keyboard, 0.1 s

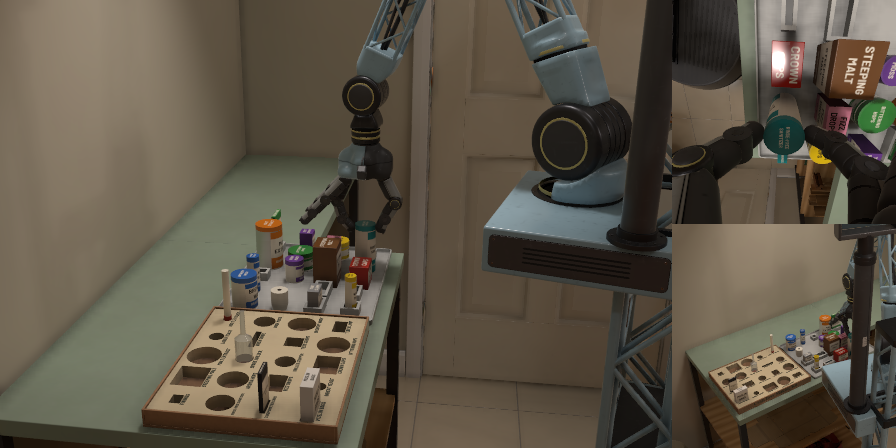R 57 600 1642, 0 100 0, -99 0 17, 41, tips 0 -33 176, 30 124 157, 0 31 178, -30 124 157. Camera 717, 0 34 94, 100 1 0

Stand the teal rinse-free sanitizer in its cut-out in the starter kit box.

> x16 thumb 0 3 -1 index 0 -4 3 middle 0 -6 -1 ring 0 -4 3
